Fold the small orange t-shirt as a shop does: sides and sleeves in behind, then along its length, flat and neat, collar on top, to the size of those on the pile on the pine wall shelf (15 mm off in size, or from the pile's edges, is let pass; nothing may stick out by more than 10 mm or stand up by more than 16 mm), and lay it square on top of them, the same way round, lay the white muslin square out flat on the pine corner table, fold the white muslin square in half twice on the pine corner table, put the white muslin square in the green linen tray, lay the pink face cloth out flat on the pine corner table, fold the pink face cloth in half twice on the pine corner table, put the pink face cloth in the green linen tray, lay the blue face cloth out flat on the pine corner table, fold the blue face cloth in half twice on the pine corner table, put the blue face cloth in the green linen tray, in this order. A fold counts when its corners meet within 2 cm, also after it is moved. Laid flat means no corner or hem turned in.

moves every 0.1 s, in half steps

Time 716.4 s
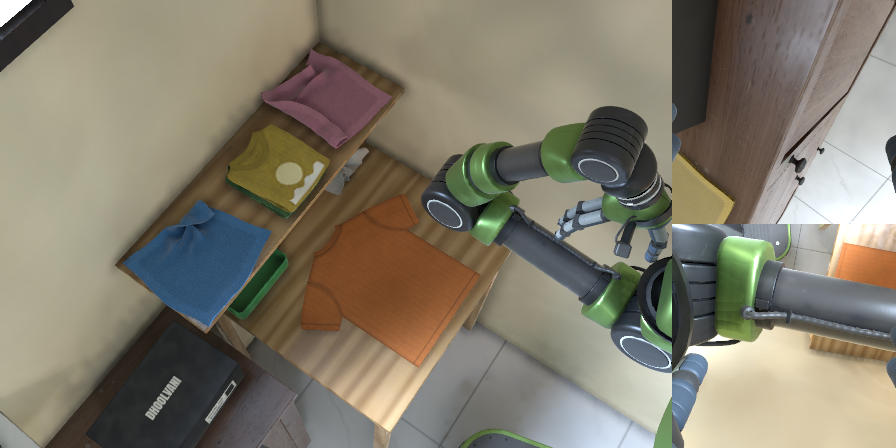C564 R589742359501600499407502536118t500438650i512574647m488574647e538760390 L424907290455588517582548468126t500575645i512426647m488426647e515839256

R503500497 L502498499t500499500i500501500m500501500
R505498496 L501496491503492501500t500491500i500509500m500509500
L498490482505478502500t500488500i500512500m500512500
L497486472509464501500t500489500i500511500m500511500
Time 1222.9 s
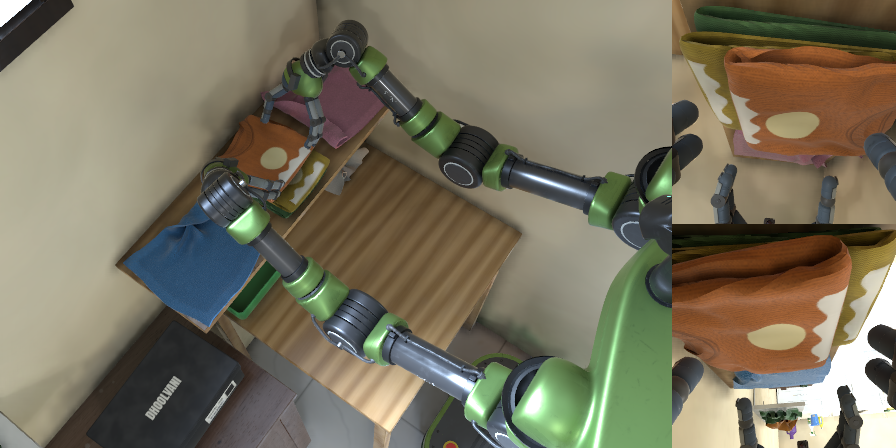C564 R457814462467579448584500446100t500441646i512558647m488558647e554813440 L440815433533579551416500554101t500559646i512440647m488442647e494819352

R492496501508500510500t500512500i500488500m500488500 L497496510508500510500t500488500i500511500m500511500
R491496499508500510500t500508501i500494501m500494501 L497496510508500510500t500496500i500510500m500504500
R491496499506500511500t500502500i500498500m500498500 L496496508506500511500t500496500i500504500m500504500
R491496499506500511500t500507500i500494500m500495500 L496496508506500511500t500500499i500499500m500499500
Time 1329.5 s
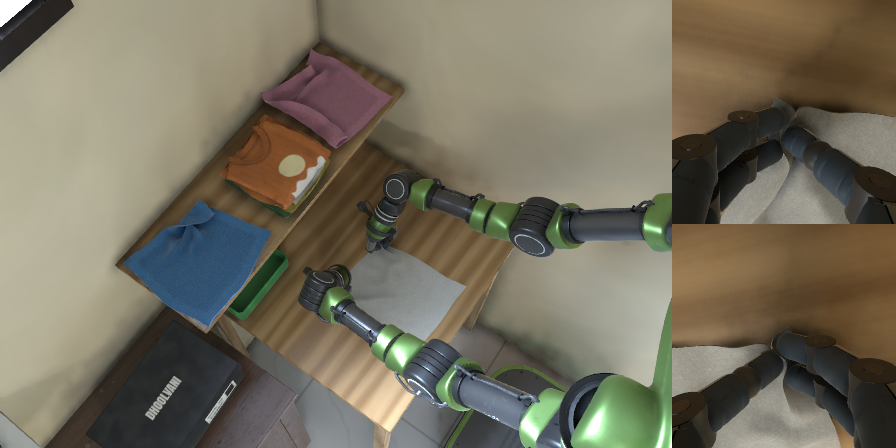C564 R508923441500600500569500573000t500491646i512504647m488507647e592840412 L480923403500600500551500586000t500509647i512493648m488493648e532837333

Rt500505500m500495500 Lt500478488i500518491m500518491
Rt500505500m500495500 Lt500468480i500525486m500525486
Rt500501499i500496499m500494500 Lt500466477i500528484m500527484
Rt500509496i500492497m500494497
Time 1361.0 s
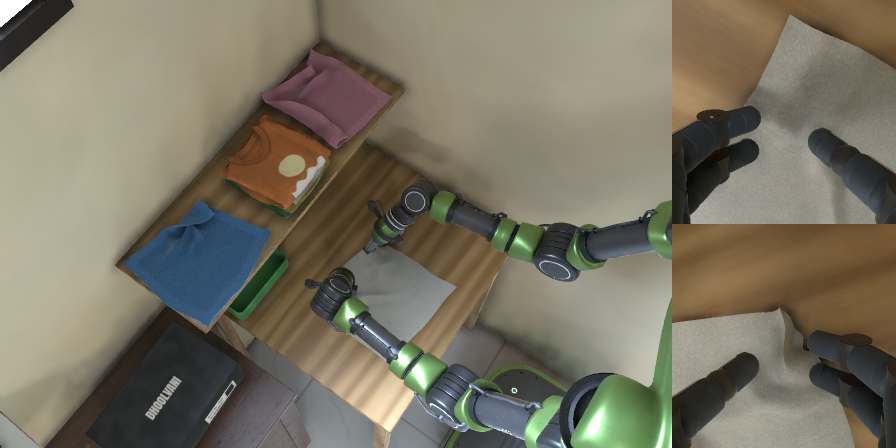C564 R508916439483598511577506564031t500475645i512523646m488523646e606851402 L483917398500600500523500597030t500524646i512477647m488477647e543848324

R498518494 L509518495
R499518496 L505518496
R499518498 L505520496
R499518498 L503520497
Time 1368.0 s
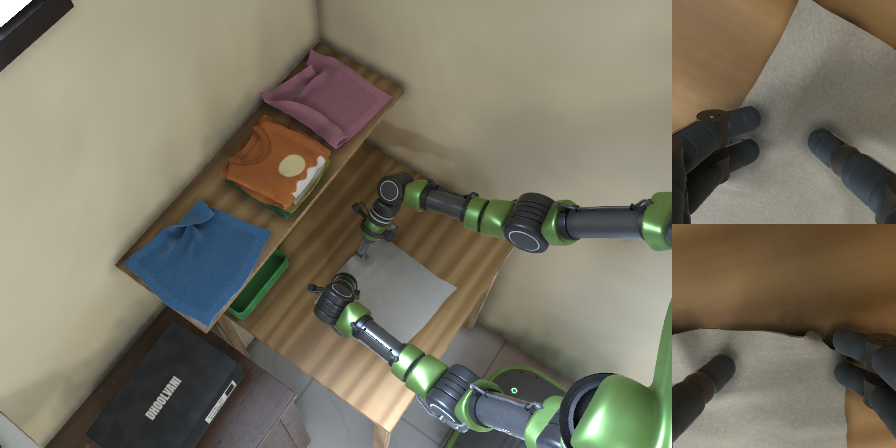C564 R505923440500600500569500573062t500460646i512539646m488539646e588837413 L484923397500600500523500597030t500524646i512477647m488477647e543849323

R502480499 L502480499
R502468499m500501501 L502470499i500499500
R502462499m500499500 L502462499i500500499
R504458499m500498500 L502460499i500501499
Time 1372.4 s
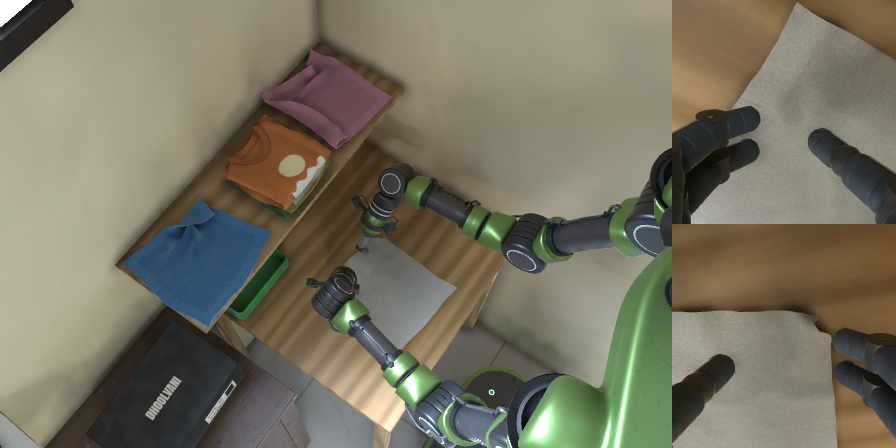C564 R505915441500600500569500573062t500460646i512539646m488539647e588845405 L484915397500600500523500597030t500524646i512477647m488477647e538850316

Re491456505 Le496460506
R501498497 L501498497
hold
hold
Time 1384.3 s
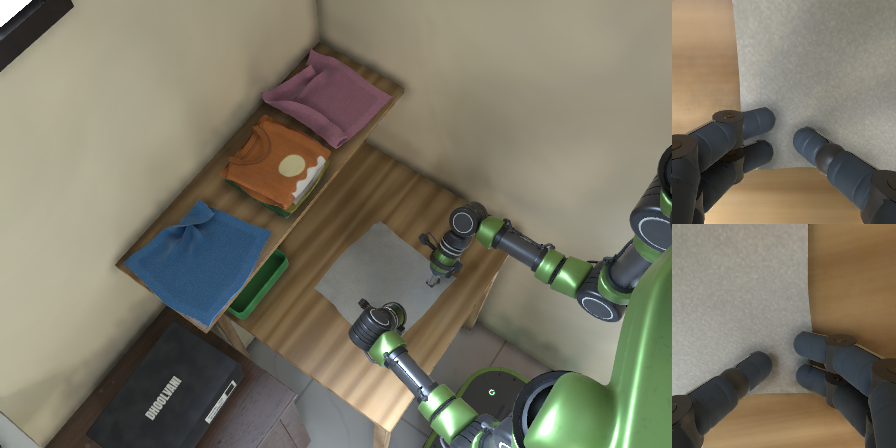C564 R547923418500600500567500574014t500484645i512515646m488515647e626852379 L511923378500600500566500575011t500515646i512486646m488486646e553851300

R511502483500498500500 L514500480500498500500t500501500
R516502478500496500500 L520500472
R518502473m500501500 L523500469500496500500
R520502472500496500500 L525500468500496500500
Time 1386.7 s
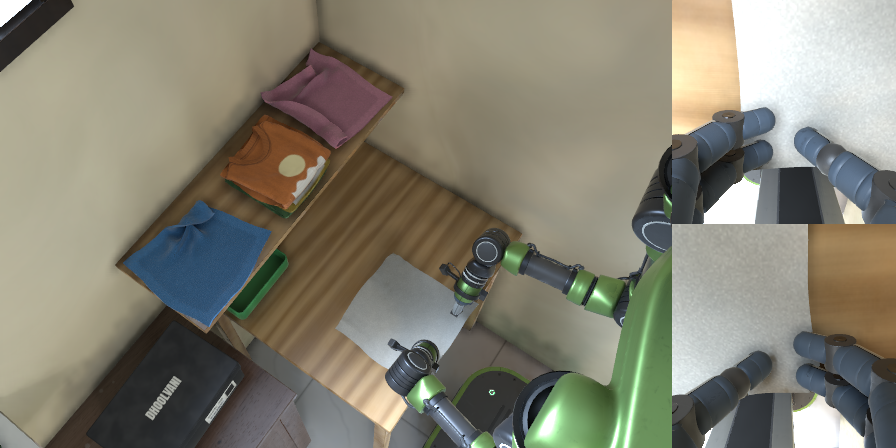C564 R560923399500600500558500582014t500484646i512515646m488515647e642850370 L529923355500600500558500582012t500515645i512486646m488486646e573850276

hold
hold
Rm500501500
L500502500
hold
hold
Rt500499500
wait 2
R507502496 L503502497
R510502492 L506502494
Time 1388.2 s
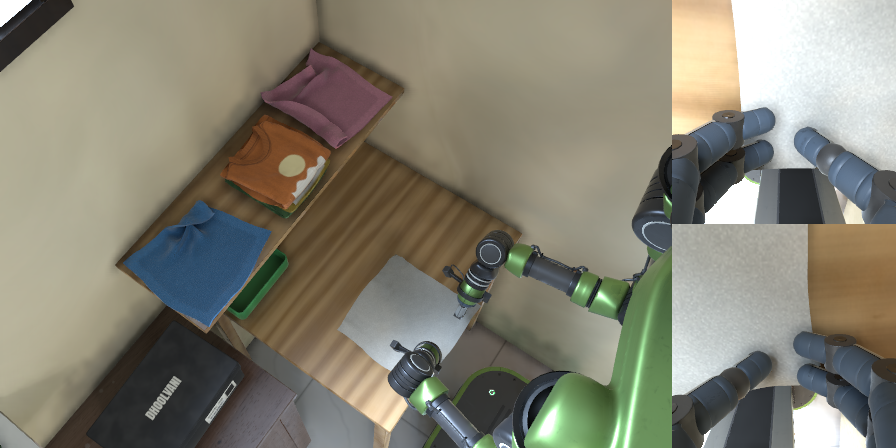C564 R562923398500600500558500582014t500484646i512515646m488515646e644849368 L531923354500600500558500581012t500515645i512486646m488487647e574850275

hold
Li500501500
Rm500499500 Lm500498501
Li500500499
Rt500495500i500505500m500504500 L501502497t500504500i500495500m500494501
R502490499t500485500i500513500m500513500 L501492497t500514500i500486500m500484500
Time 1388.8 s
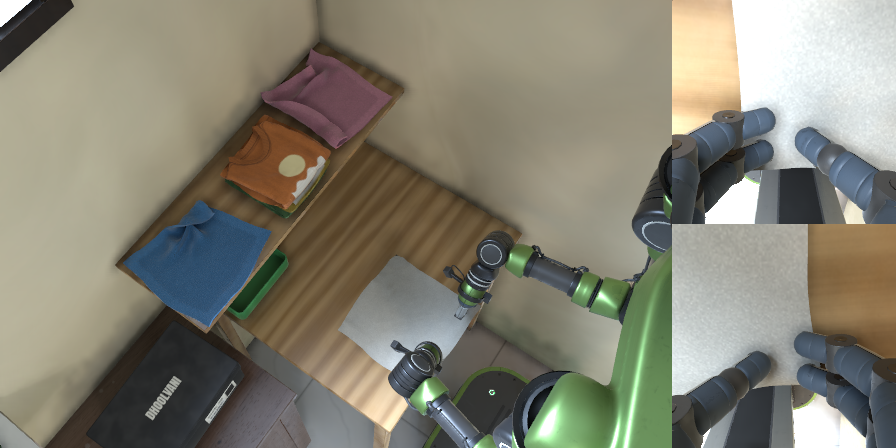C564 R562923397500600500558500582017t500482645i512516646m488516646e645849368 L531923354500600500558500581014t500517645i512485646m488486647e574849274

R502480499t500480499i500516500m500515500 L501482497t500521499i500483500m500476499
R500472500t500485499m500513500 L501474497t500516500i500487500m500476499
R502470499500498500500t500495500i500507500m500507500 L501470497501502502500t500507500m500491500
R505474496505490502500t500501500 L507474496500510506500t500499500m500501500
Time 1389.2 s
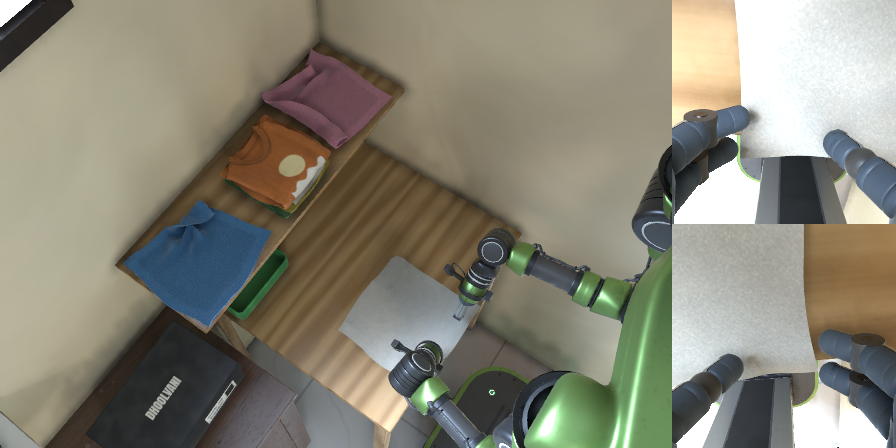C564 R562919397500600500557500582047t500466645i512530647m488530647e645849368 L531919354500600500558500581049t500534645i512470646m488464646e574849274

R510480492513480506500t500503501 L513480494501520515500m500506500
R514484487518472509500t500502500 L516486490502528518500
R516486486520466508500 L519488487503532520500
R518488485520466508500 L519488487503534522500
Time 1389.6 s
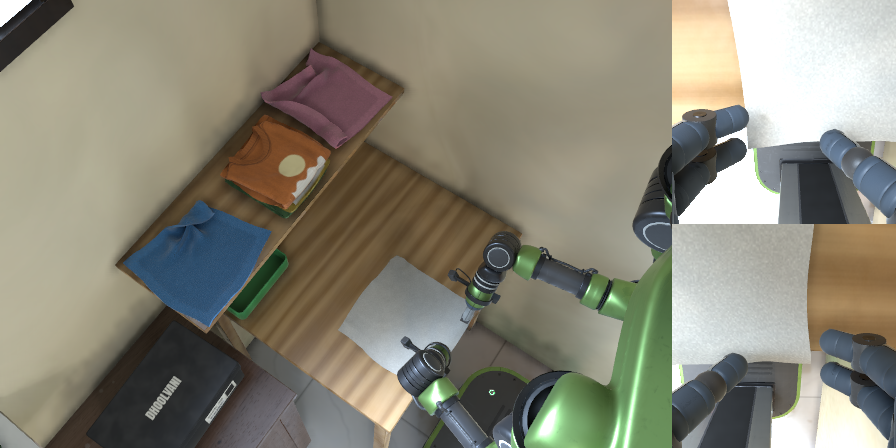C564 R564917396496600508547495588045t500468645i512531647m488530647e649848367 L533917353492600501567504574045t500532645i512470646m488469646e576848270

R516488486520466510500 L519488487503534522500
R517490488520466510500 L519488487501536523500
R517490488520464510500 L517488488501534523500
R517492488520464510500 L519492487501536523500
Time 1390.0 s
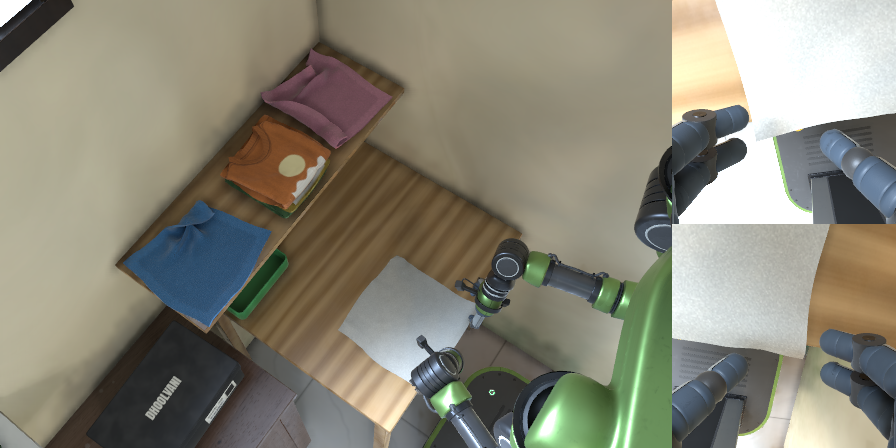C564 R567915394487598518528486595045t500468645i512531647m488531647e655846366 L535915351479598506580514558045t500532645i512470646m488469646e576847265

R517492488520464510500 L517494488503536522500
R518496490520464510500 L514498487503536522500
R516500492520464510500 L513500487503536522500
R515504495520464510500 L510504486501536523500
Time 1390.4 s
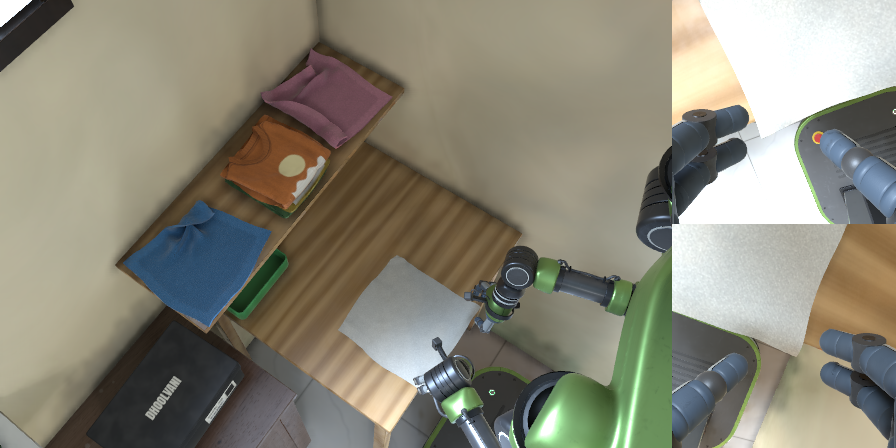C564 R569915393478594525510476597045t500468645i512531647m488531647e662843366 L537915349469594513588523542045t500532645i512470646m488469646e577845259

R514506497522462509500 L508506487502538525500
R514508497522462509500 L508508487502538525500
R514510497523462511500 L508510487502538525500
R516510497523462511500 L506510487502538525500
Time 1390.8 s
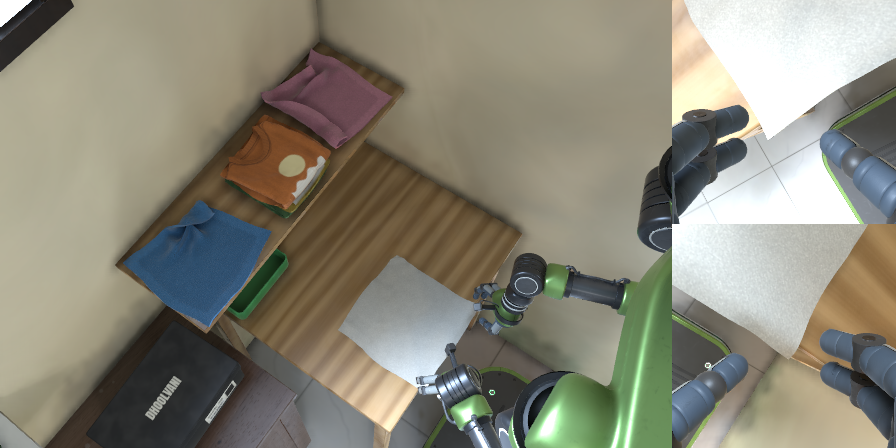C564 R571916393467589531492465593045t500468645i512531647m488531647e667841366 L538916347460589521591535524045t500532645i512470646m488469646e576843254

R516510497523462511500 L506510487502538525500
R516510497522462509500 L506510487504538524500
R514510497522462509500 L506510485504538524500
R515512499522462509500 L506510485504538524500
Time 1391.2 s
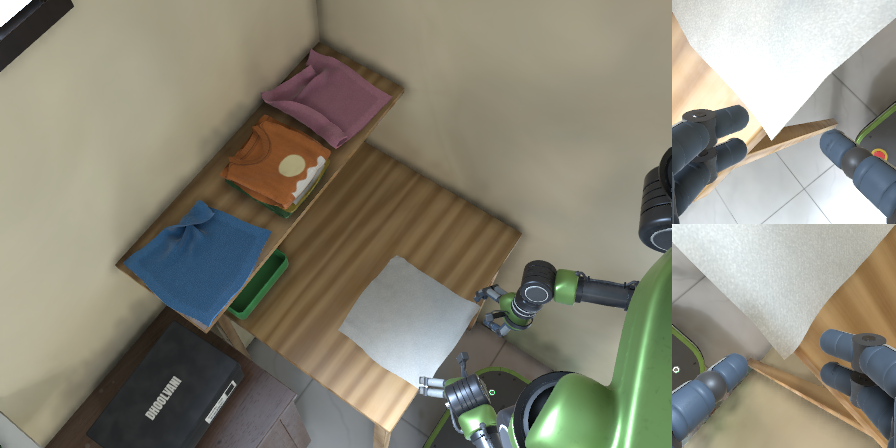C564 R573917392455583533476453585045t500468645i512531647m488531647e672838366 L539918345454583531588547506045t500532645i512470646m488469646e575841248

R511512501523462511500 L502512489502538525500
R507514502523462511500 L502514493502538525500
R503516503520464510500 L499516496501536523500
R499518504520464510500 L496520499501536523500
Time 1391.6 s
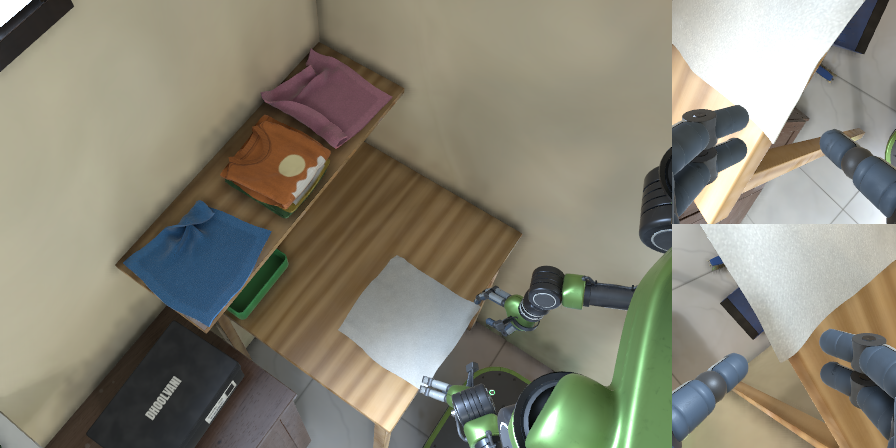C564 R574919393444576532463442572045t500468645i512531647m488531647e676836366 L539920344451576542581558489045t500532645i512470646m488469646e573839245

R496520506520466508500 L492520503501536523500
R494522506520466510500 L492522503503534522500
R494522506520466510500 L491522505503534522500
R494522506520466510500 L491522503503534522500
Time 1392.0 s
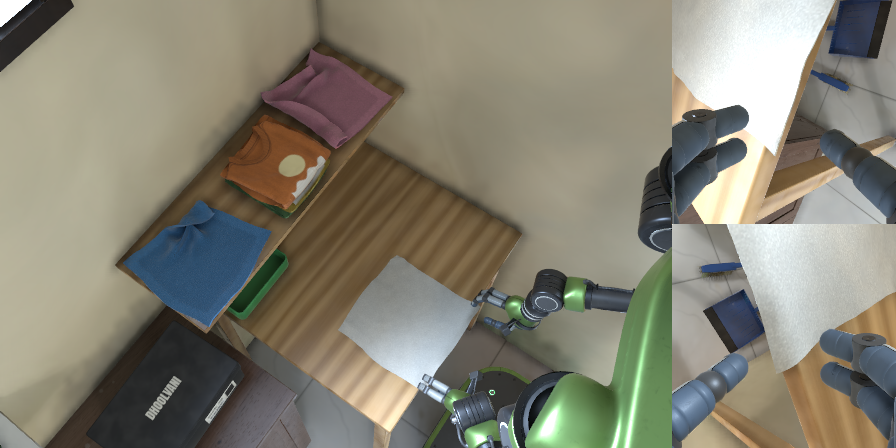C564 R572922394434570529454433558045t500468645i512531647m488531647e675836364 L538923345451570552570567476045t500532645i512470646m488469646e573839244

R494522506520466508500 L491522505501534523500
R492522509520466508500 L491522503501534523500
R492520509520468508500 L491520505503532520500
R496516506515476506500 L492514503501524515500
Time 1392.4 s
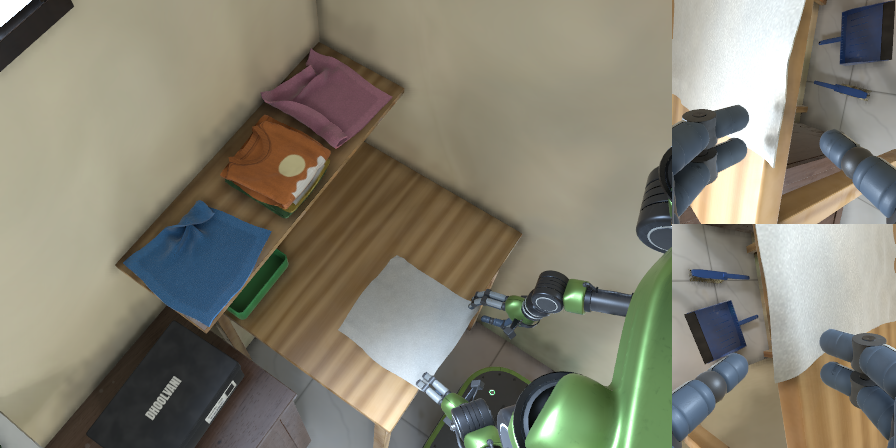C564 R571926395426563523448425541045t500468645i512531647m488531647e673836361 L536926346454563562556575465045t500532645i512470646m488469646e575839244

L496508501501514508500
hold
hold
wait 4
R499500503 L499498503
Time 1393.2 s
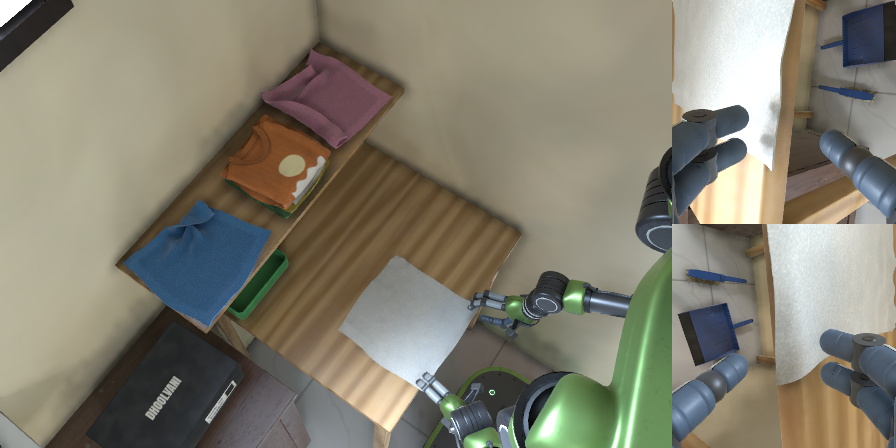C564 R571926395425562522447424537045t500468645i512531647m488531647e673836360 L536927346455562564553577463045t500532645i512470646m488469646e576839245

hold
hold
R498500501 L498500501
hold
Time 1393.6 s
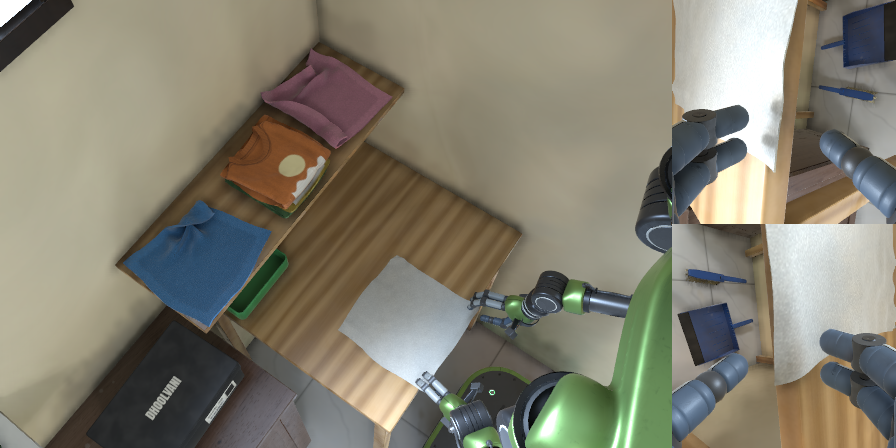C564 R571926395425562522447424537045t500468645i512531647m488531647e672837359 L536927346455562564553577463045t500532645i512470646m488469646e576839245

hold
hold
R493500504 L493500504
R487498511 L486500509
R482498515 L480498515
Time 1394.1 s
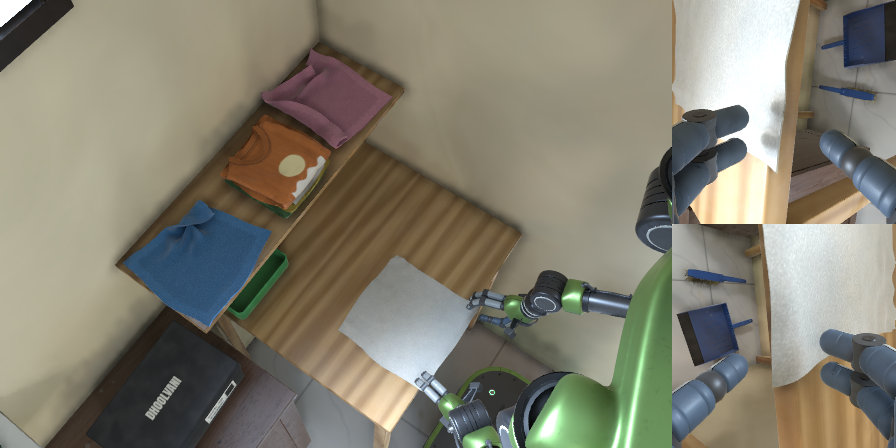C564 R570926395425562522447424537045t500468645i512531647m488531647e672837359 L535927347455562564553577463045t500532645i512470646m488469646e577839246

R480498515 L478498516
R478500516 L477498518
R480498515 L478498516
R485494511 L485494511
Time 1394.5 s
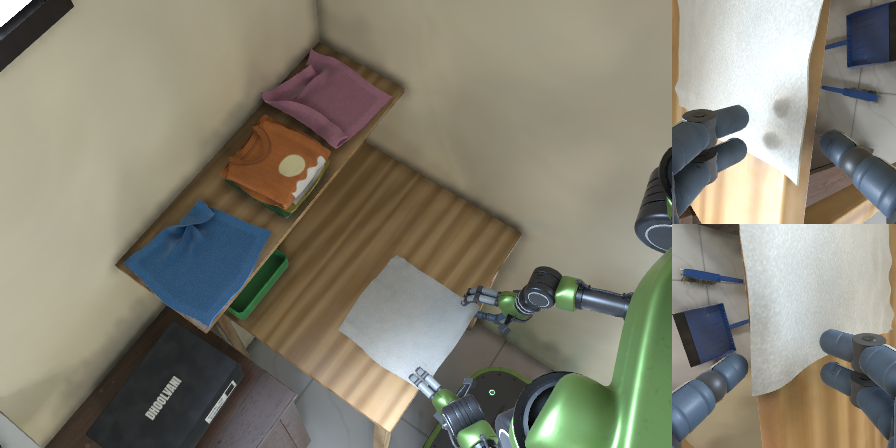C564 R566926398425562522447424537045t500468645i512531647m488531647e668839359 L532926350455562564553577463045t500532645i512470646m488469646e579841249

R491488505 L491488505
R494482502 L497482503
R498480501 L498480501
R500480500 L498480501
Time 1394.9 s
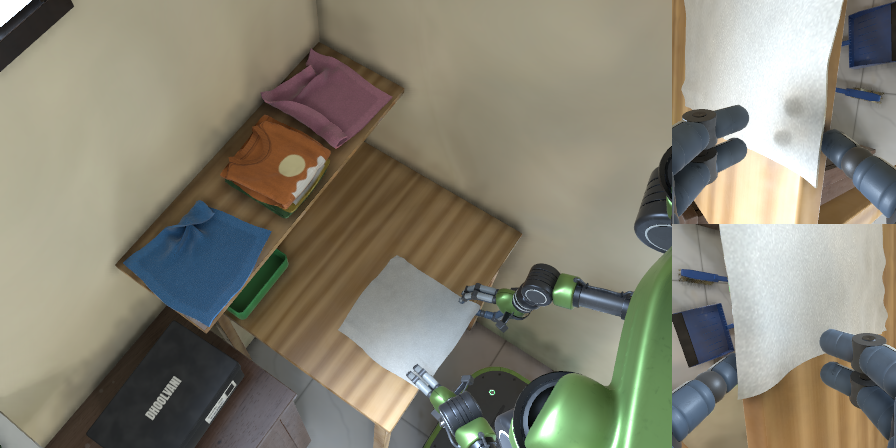C564 R565924399425562522447424537045t500468645i512531647m488531647e668839359 L531924350455562564553577463045t500532645i512470646m488469646e579841250

R501480502 L498480501
R499480503 L498480501
R498480501 L498480501
R498486501
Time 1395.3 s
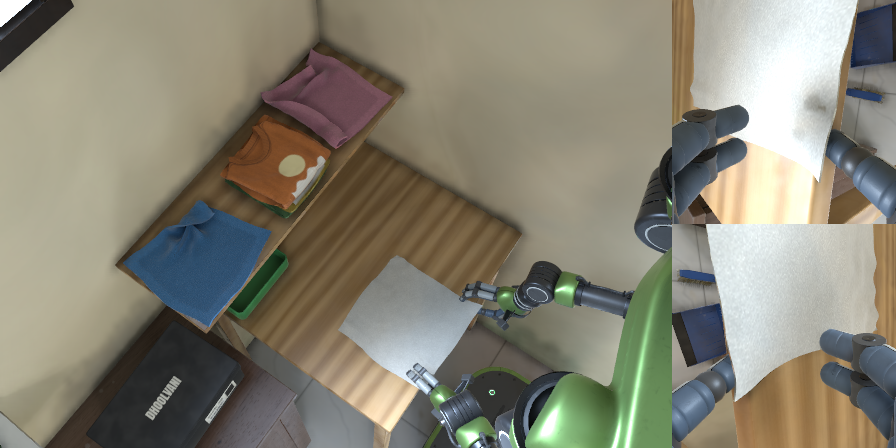C564 R565921399425562522447424537046t500468645i512531647m488531647e669838359 L530921350455562564553576463045t500532645i512470646m488469646e580840249

hold
hold
hold
hold
R502502499t500505500i500495500m500495500 L502502499t500501500i500505500m500505500
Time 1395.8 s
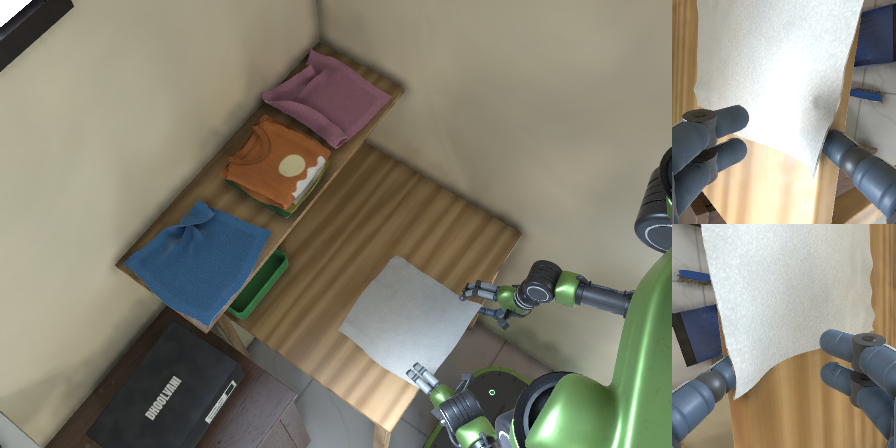C564 R565920399425562522447424537046t500468645i512531647m488531647e669838358 L530920350455562564553576463045t500532645i512470646m488469646e580840249

R502504499 L504504499
R503506497i500495500m500495500 L504506499
R503506497t500505500i500495500m500495500 L504506499i500505500m500504500
R503506497t500505500i500495500m500495500 L503506497i500505500m500504500
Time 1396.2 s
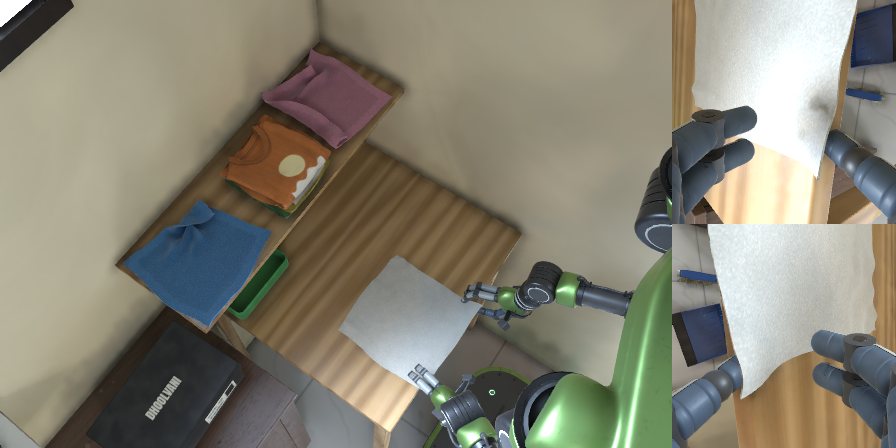C564 R566921398425562522447424537034t500473645i512525646m488525647e669838359 L531921350455562564553577463040t500533645i512476646m488475646e580840249

R503506497t500505500i500495500m500495500 L505506496m500504500
R503506497t500505500i500495500m500495500 L505506496i500505500m500504500
R503506497t500505500i500495500m500495500 L506506498i500505500m500504500
R504506499t500505500i500495500m500495500 L504506499m500504500
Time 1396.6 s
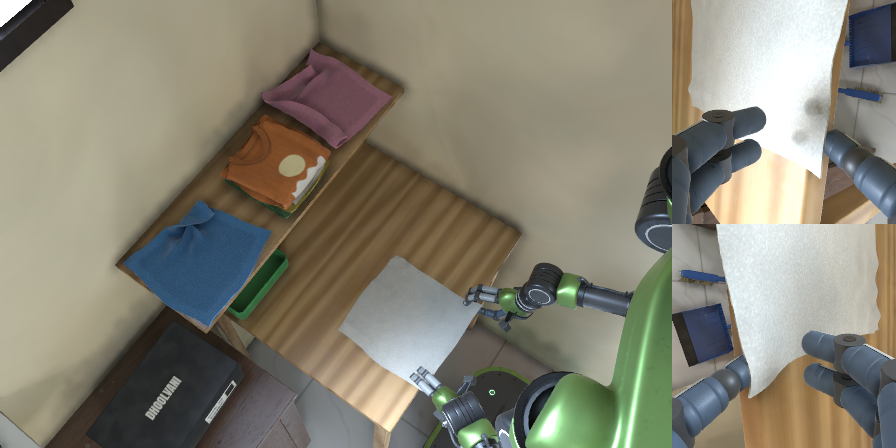C564 R567922398425562522447424537024t500478646i512519646m488519647e670838359 L532922350455562564553577463035t500533645i512481646m488479646e579840248

R504506499t500499500i500495500m500495500 L503506497i500505500m500504500
R504506499t500499500i500495500m500495500 L503506497i500505500m500504500
R503508497i500495500m500495500 L503506497m500504500
R505508496i500495500m500495500 L505506496i500505500m500504500
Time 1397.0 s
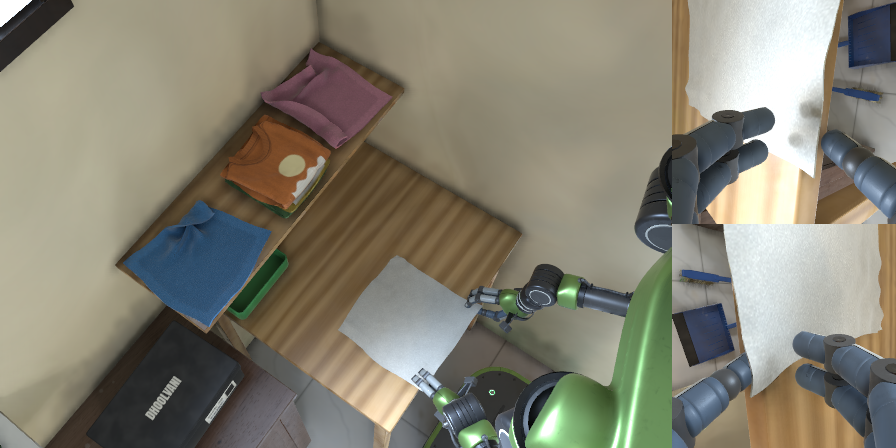C564 R567923398425562522447424537019t500478646i512513647m488513647e670838359 L532923349455562564553577463031t500533645i512486646m488484646e579840248

R505506496i500495500m500495500 L505506496i500505500m500504500
R505506496i500495500m500495500 L505506496i500505500m500504500
R505506496i500495500m500495500 L506506498i500505500m500504500
Ri500495500m500495500 L504506499i500505500m500504500
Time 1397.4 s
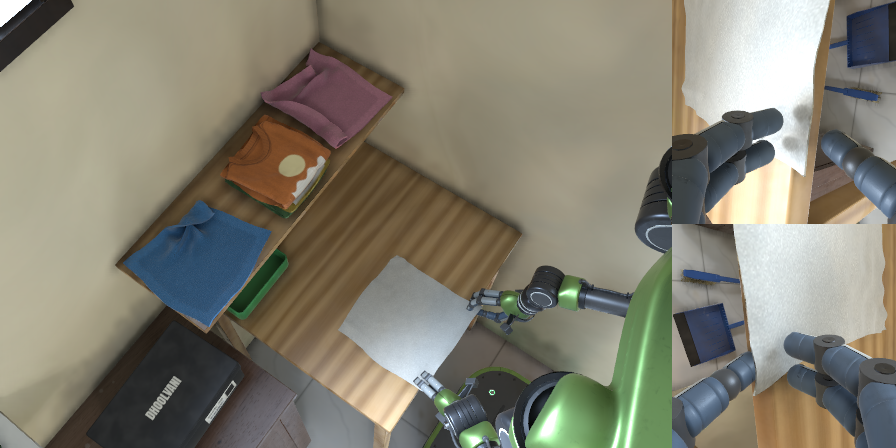C564 R568924397425562522447424537013t500478646i512508647m488508647e670838359 L533924349455562564553577463026t500533645i512491647m488488646e578840247

R504504499i500495500m500495500 L504504499i500505500m500504500
Ri500495500m500495500 Lm500504500
R502502499i500495500m500495500 Lm500504500
Rt500504499i500498499m500498499 Lm500504500
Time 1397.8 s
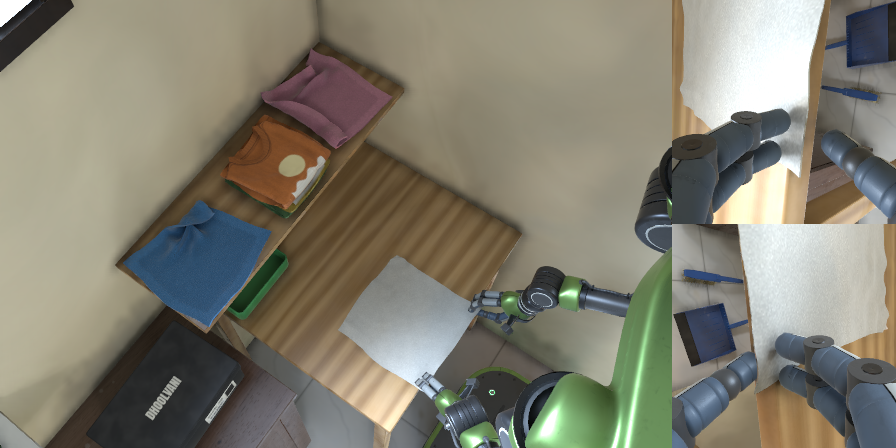C564 R568924397425562522447424537008t500478646i512503647m488503647e671837359 L533924348455562564553577463022t500533645i512495647m488492646e578839247

Rt500515495i500490495m500490495 Lm500499500
Rt500526488i500482489m500482489 Lt500491498i500506497m500505497
Rt500529484i500478487m500478486 Lt500497500i500501500m500503500
Rt500524487m500479488 Lt500496501
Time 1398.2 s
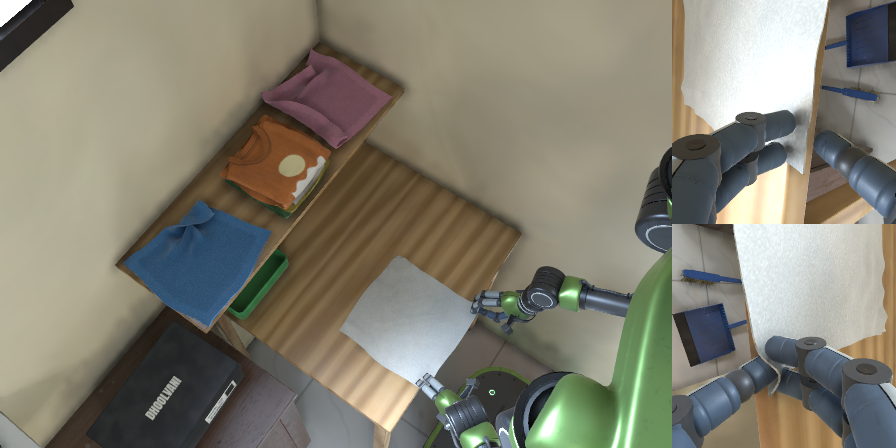C564 R568924397425562522448423537000t500489641i512497643m488499644e671837359 L533924348455562564553577463014t500528644i512498645m488496645e578839247

Rt500522488 Lt500497501
hold
Lt500495500i500503500m500504500
Lt500495500
